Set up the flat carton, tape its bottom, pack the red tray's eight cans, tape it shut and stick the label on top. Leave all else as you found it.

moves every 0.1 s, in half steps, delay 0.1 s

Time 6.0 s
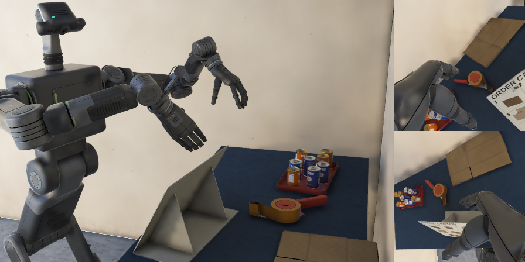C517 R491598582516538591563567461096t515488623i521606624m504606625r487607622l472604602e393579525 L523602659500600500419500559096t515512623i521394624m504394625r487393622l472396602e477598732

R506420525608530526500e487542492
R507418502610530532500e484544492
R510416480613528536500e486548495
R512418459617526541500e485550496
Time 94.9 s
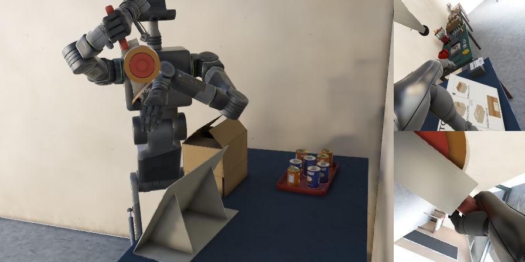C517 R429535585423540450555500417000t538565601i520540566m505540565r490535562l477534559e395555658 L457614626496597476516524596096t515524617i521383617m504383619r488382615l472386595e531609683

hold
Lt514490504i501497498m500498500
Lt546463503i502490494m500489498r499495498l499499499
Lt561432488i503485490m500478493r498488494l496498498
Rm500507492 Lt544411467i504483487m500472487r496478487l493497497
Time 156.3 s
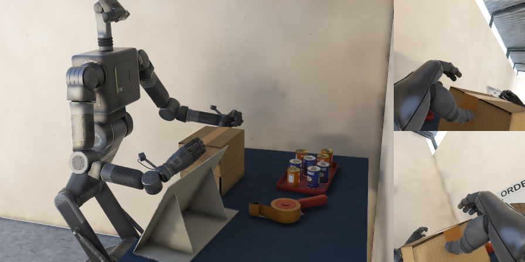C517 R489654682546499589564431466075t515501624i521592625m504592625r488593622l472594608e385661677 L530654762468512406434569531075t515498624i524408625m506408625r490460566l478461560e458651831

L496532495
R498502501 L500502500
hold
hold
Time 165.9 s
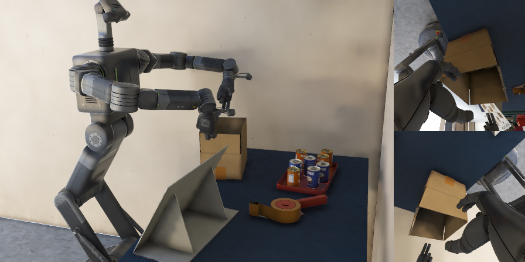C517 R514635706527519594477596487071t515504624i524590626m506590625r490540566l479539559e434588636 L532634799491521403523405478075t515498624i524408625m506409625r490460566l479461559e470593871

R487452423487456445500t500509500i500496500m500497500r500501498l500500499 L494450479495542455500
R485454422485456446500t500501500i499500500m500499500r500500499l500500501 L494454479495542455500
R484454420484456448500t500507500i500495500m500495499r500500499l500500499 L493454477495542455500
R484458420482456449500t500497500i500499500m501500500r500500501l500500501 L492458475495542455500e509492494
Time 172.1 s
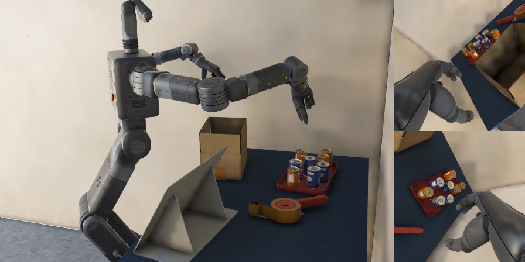C517 R599620668530594486510512599064t515507625i524586626m506586625r490540566l478539560e516584625 L514619820515598492413517545075t515498624i524408625m506409625r490460566l479461559e417595865

B526486573
B524486567
B522487561
B519488555
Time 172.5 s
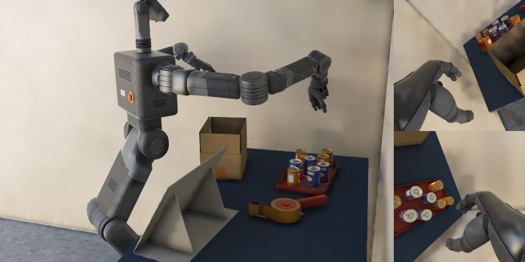C517 R621620704532594492488512599064t515507625i524586626m506586625r490540566l478539560e549584643 L506619833517598496405517526075t515498624i524408625m506409625r490460566l479461559e401595856

B516491546
B513492539
B511494530
B507495520
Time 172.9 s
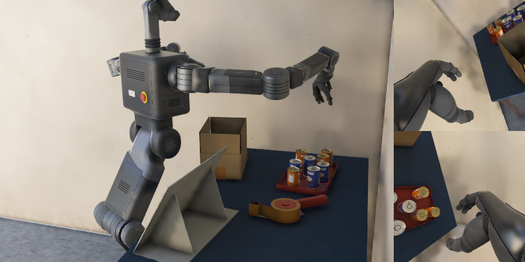C517 R632620729533594497474512596064t515507625i524586626m506586625r490540566l478539560e568584658 L498619841517599498402517512075t515498624i524408625m506409625r490460566l479461559e391595848

B504498511
hold
hold
hold
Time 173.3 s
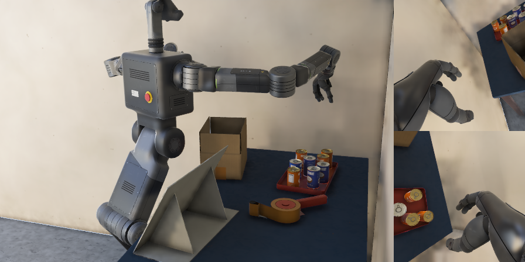C517 R634620737533594498470512595064t515507625i524586626m506586625r490540566l478539560e573584663 L496619843517599499402517508075t515498624i524408625m506409625r490460566l479461559e389595846

hold
hold
E497501
E481505
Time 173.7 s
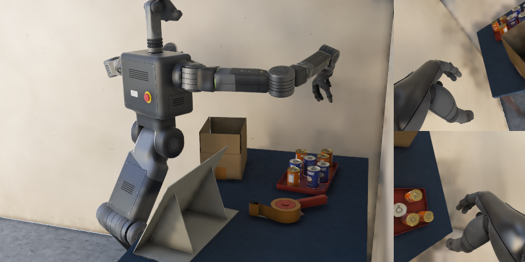C517 R633620736533594498470512595064t515507625i524586626m506586625r490540566l478539560e573584663 L496619843517598499402517508075t515498624i524408625m506409625r490460566l479461559e389595846

E452511
E419518
E396524
E390525
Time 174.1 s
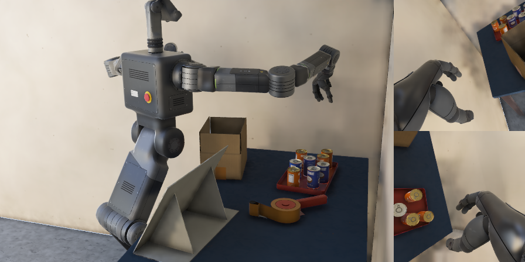C517 R633620737533594498470512595064t515507625i524586626m506586625r490540566l478539560e573584663 L496619843517598499402517508075t515498624i524408625m506409625r490460566l479461559e389595846

E406522
E437514
hold
hold
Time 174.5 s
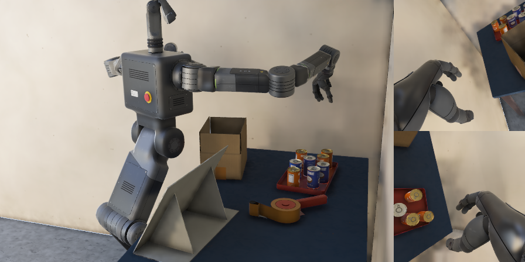C517 R633620737533594498470512595064t515507625i524586626m506586625r490540566l478539560e573584663 L496619843517598499402517508075t515498624i524408625m506409625r490460566l479461559e389595846

hold
hold
hold
hold
R498548500
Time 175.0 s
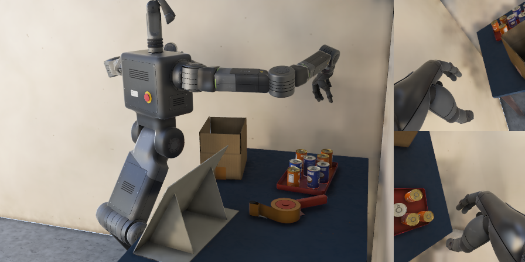C517 R633620737533594498470512595064t515507625i524586626m506586625r490540566l478539560e573584663 L496619843517598499402517508075t515498624i524408625m506409625r490460566l479461559e389595846

R498598500
R498632498
R498630500
R498632500e497540506
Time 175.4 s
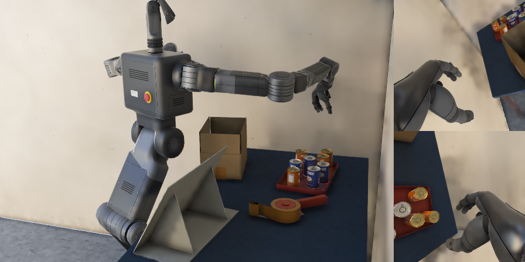C517 R633636737533594498470512595064t515507625i524586626m506586625r490540566l478539560e573590663 L496619843517598499402517508075t515498624i524408625m506409625r490460566l479461559e389595846

R496630502
R498628500
R496622500
R498576500
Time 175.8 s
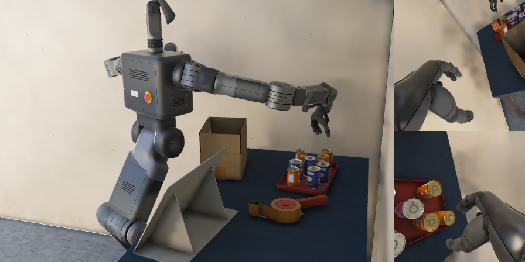C517 R633662737533594498470512595064t515507625i524586626m506586625r490540566l478539560e572599665 L496619843517598499402517508075t515498624i524408625m506409625r490460566l479461559e389595846

R498530500
hold
hold
hold
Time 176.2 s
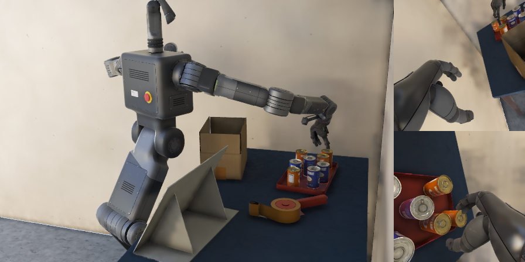C517 R633673737533594498470512595064t515507625i524586626m506586625r490540566l478539560e571604667 L496619843517598499402517508075t515498624i524408625m506409625r490460566l479461559e389595846

R501534494500498500500
R503568492
R501580492
R500560498
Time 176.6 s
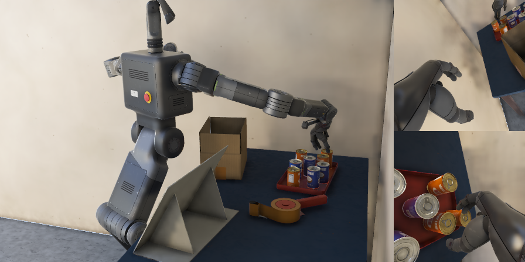C517 R633679736533594498470512594064t515507625i524586626m506586625r490540566l478539560e571607669 L496619843517598499402517508075t515498624i524408625m506409625r490460566l479461559e389595846

R498536498
hold
hold
hold
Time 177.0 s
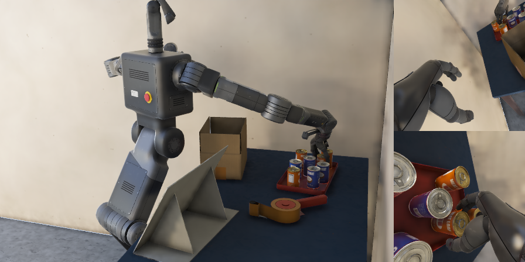C517 R633688736533594499470512594064t515507625i524586626m506586625r490540566l478539560e570612672 L496619843517598499402517508075t515498624i524408625m506409625r490460566l479461559e389595846

hold
hold
R500496500
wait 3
Rt500504500i500496500m500495500
hold
Rt500504500i500495500m500495500
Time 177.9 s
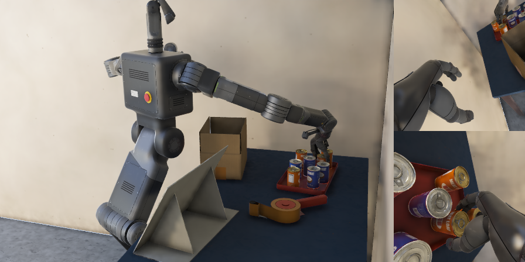C517 R634688736533594499470512594060t515509625i524584626m506584625r490540566l478539560e570612672 L496619843517598499402517508075t515498624i524408625m506409625r490460566l479461559e389595846

Rt500504500i500495500m500495500
Rt500504500i500495500m500495500
Rt500504500i500495500m500495500
R500498500t500504500i500498500m500495500
Rt500507499i500497499m500497499r500500499l500500499
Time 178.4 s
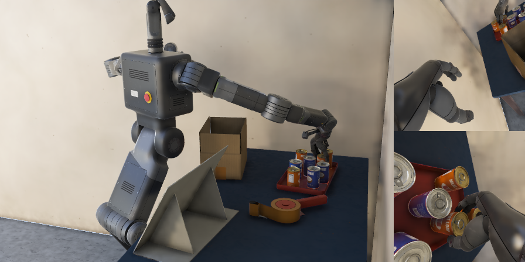C517 R634688736533594499470512594050t515513625i524578626m506578625r490540566l478539560e570612672 L496619843517598499402517508075t515498624i524408625m506409625r490460566l479461559e389595846

Rt501517498i499493499m500494498r500500497l501500497
Rt501524495i499489498m500490497
R498468500r500500497l501501497e505478488
R498418500t501523495i499487498m500488497r500500497e511452471
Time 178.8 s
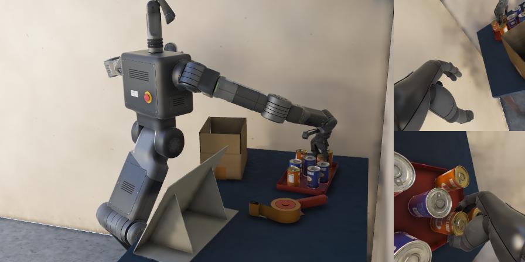C517 R634688736533594499470512594047t515516624i524578625m506577625r490540564l479539557e570612672 L496619843517598499402517508075t515498624i524408625m506409625r490460566l479461559e389595846

R500372500m500487497r500500497l501500498
R496356500r500500497l500500498
R496354500
R498354500r500501497l500500498
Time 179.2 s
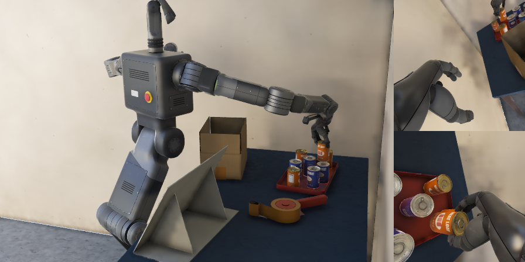C517 R634668736533594499470512594046t515516624i524577625m506576625r490540560l479540555e572601666 L496619843517599499402517508075t515498624i524408625m506409625r490460566l479461559e389595846

R498362500
R494366501t502523495r500501498l500501498e505452492
R479380508e503456492
R458402516e499460486
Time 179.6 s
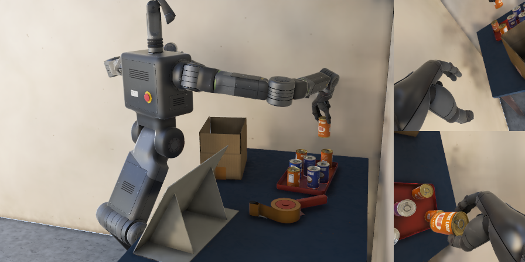C517 R633641736533594499470512595046t515516624i524577625m506576625r490541558l479540552e572592662 L496619843517599499402517508075t515498624i524408625m506409625r490460566l479461559e389595846

R431430525r500501499l500501499e494478479
R406454535e491486473
R389474541
R379492546r499501499
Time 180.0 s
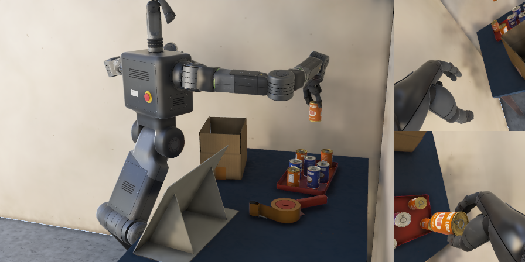C517 R622625741533594499470512595046t516516624i524577625m506576625r490542557l478542551e571586658 L496619843517598499402517508075t515498624i524408625m506409625r490460566l479461559e389595846

R370496552
R366500551500502502500
R370500552
R370498552e511496529
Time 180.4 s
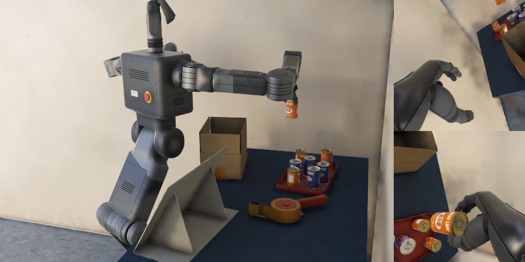C517 R597625750533594498470513595046t516516624i524577625m506576625r490543556l478542551e571586656 L496619843517598499402517508075t515498624i524408625m506409625r490460566l479461559e389595846

R371498550e514494538
R369498549e517496550
R369498549e519500568
R368498551e520500586
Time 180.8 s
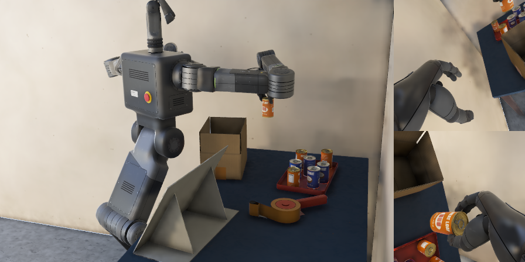C517 R572625761533594498471512595046t516516624i524577625m506576625r489543556l478542551e573585663 L496619843517598499402517508075t515498624i524408625m506409625r490460566l479461559e389595846

R373504550e519502594
R381510547e512504604
R404536535e506522587
R440570520e499540552
